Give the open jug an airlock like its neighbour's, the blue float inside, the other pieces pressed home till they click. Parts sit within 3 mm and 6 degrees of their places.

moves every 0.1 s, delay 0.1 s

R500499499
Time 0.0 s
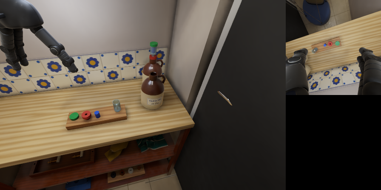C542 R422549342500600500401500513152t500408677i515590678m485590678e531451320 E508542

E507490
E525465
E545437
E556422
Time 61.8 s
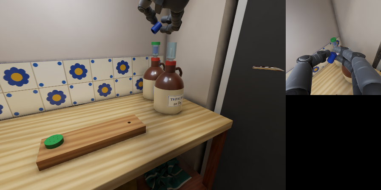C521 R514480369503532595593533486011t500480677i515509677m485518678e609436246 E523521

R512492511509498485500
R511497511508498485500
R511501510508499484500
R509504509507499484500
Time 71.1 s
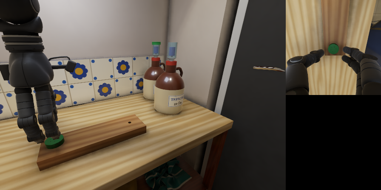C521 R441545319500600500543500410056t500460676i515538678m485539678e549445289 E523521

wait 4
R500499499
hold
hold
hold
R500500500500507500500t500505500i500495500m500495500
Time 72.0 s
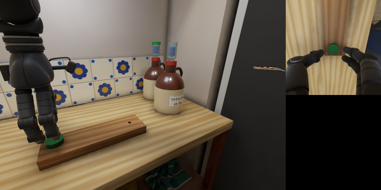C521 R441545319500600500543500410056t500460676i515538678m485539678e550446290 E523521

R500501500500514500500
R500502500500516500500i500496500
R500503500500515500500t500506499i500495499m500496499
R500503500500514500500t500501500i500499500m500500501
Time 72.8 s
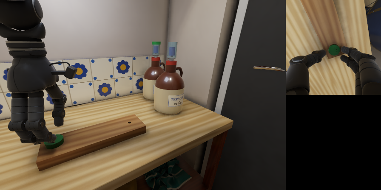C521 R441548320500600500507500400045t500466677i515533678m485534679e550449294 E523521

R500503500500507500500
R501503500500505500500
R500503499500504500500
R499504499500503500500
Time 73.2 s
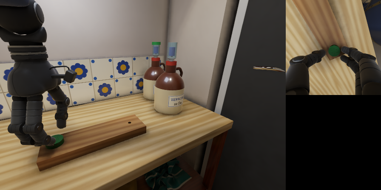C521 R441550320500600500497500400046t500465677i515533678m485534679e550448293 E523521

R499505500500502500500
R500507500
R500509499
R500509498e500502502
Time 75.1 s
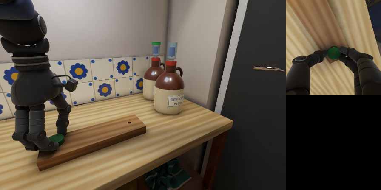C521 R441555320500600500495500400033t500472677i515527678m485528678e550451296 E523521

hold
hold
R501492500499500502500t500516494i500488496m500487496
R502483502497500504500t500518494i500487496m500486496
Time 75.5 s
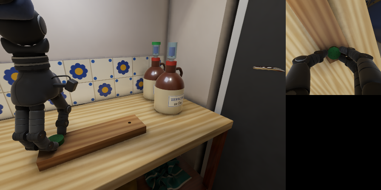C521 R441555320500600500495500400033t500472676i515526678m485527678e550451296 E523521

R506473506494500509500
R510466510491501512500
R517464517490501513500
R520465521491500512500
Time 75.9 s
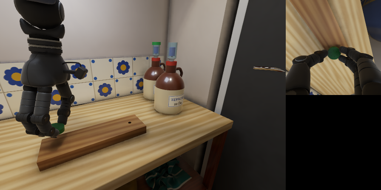C521 R443544323488599492495491401032t500473676i515526678m485527678e563454300 E523521

R523465524494499508500
R523465526498499504500
R522465526
R522465526501500498500e492474469
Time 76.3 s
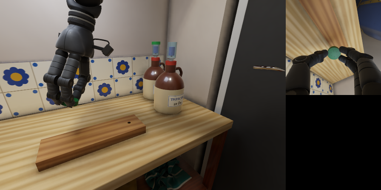C521 R452529333476595483497481402032t500473676i515526678m485527678e577456299 E523521

R522465526502499496500
R521465526503499496500
R522466526504499495500
R523467526504499494500
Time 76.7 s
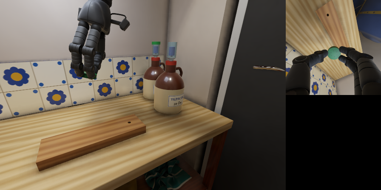C521 R463513345478596484498483401032t500473676i515526678m485527678e571444285 E523521

R526468526505499494500
R528471526505499494500
R533475526505500494500
R535478525504500494500
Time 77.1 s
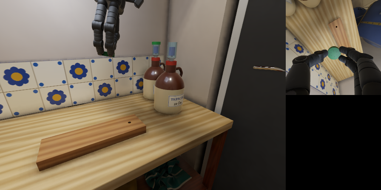C521 R475500357485598489498489401032t500473676i515526678m485527678e554433269 E523521

R538481523504499494500
R540484523504499494500
R542488522504499495500
R543490521504500495500
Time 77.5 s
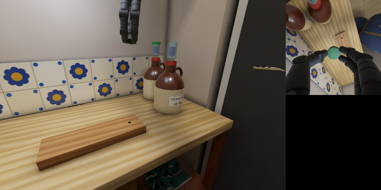C521 R492491368492600494499494400032t500473676i515526678m485527678e540430260 E523521

R544492520504500495500
R543494518503499496500
R539497516502500496500
R533498513502500497500
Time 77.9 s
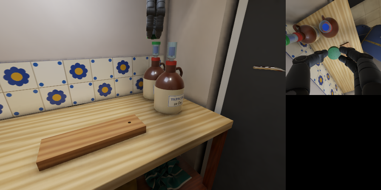C521 R512488377497600498500498400032t500473676i515526678m485527678e539430259 E523521

R526498510
R522499508
R516500506
R511500504
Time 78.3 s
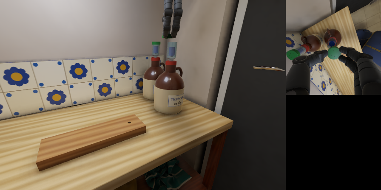C521 R525487382499600500500500400032t500473676i515526678m485527678e540430260 E523521

R507499502
R503499501
R501499500
hold
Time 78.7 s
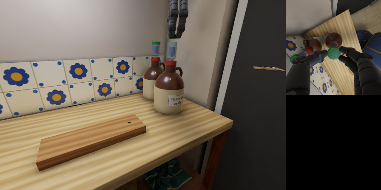C521 R529487384500600500500500400032t500473676i515526678m485527678e541430261 E523521

hold
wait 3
R498499499
R497499499
hold
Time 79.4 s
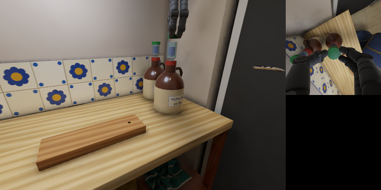C521 R529488384500600500500500400032t500473676i515526678m485527678e541430261 E523521

hold
hold
R499503499
R499506499
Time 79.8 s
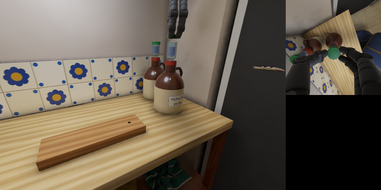C521 R528488384500600500500500400032t500473676i515526678m485527678e541430261 E523521

R499508499
R499507500
R499506500
R499505499
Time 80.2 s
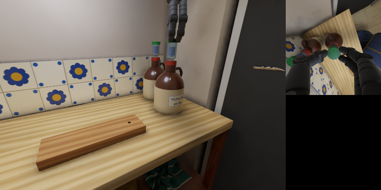C521 R528491384500600500500500400032t500473676i515526678m485527678e543430261 E523521

hold
hold
hold
Rt500513496i500489497m500489497
Rt500504499i500496499m500496499
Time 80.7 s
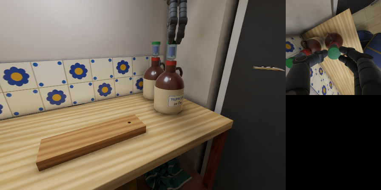C521 R528493384500600500500500400032t500473676i515526678m485527678e545430261 E523521

Rt500499500i500501500m500501500
Rt500498500i500502500m500502500
Rt500497500i500504500m500504500
hold
hold
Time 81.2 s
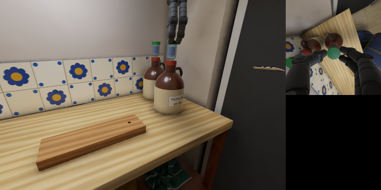C521 R528493384500600500500500400037t500469677i515528678m485529678e545430261 E523521

Rt500499500i500502500
R498498500t500499500
R498494499t500499500
R499489498t500499500
R499490490
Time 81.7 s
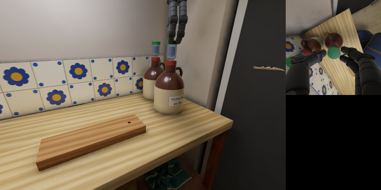C521 R528492384500600500500500400042t500467677i515531678m485531678e544430261 E523521

R498494482
R498498480
R498502483
R499508490
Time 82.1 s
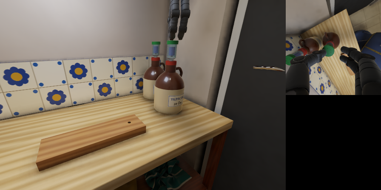C521 R528489378500600500500500400042t500467677i515532678m485531678e545428255 E523521

R499512496
R499516499
R499517499t500504500
R499517499
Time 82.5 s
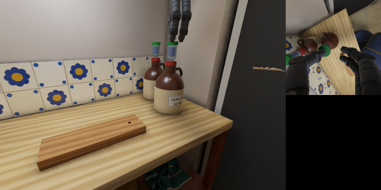C521 R528491376500600503500503400046t500463676i515532678m485532678e551427253 E523521

R499515500t500506501
R499505500
R499495499t500506501
R498494499t500506500
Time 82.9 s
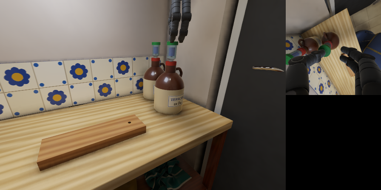C521 R528490376500600504500504400045t500464676i515532678m485532678e552426253 E523521

Rt500503500
Rt500499500
Rt500497500
R497499498t500495500i500503500m500503500
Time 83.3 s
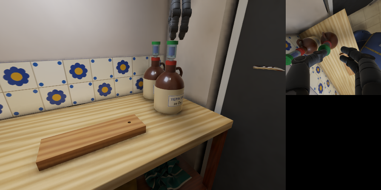C521 R528489375500600500500500400040t500469677i515532678m485532678e546427253 E523521

R488496494t500487500i500511500m500511500
R477494488t500486500i500514500m500514500
R465494482i500511500m500511500
R459497478e492498494
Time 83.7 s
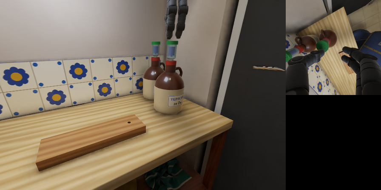C521 R523488373500600500500500400059t500458677i515540678m485540678e544426251 E523521

R460498479
R464499481
R472499485
R480499489
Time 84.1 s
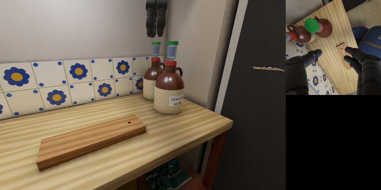C521 R507487364500600501500501400069t500453677i515545678m485545678e541426248 E523521

R489500494
hold
hold
hold
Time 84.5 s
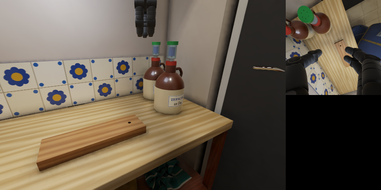C521 R502487361500600500500500400070t500453677i515545678m485545678e541425247 E523521

hold
hold
hold
hold
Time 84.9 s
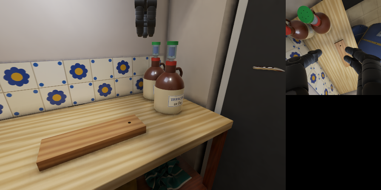C521 R502487361500600500500500400070t500453677i515545678m485545678e541425247 E523521

hold
hold
hold
hold
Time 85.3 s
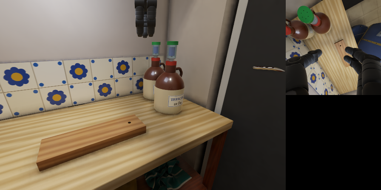C521 R502487361500600500500500400070t500453677i515545678m485545678e541425247 E523521

done
